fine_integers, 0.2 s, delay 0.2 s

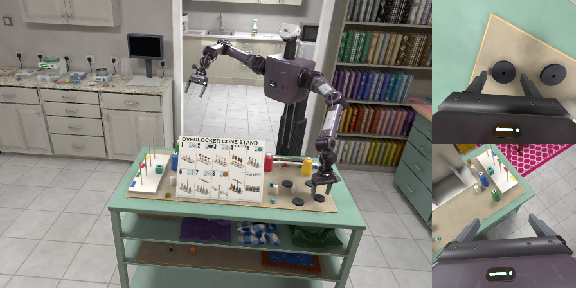R 608 -288 1159, 56 15 -82, 27 -96 0, 110. L 465 612 842, 0 0 -100, 91 -42 0, 75. Base. Camera 1776 1246 1808, -59 -66 -46, -76 65 4
60797,-28755,115947,-28957,-3920,-9182,11000,46467,61250,84203,-26474,-16863,61,7500,0,0,0

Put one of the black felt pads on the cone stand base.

60774,-28748,115966,-28944,-3912,-9183,11000,46370,61278,83810,-26466,-16870,43,7500,6,-10,1
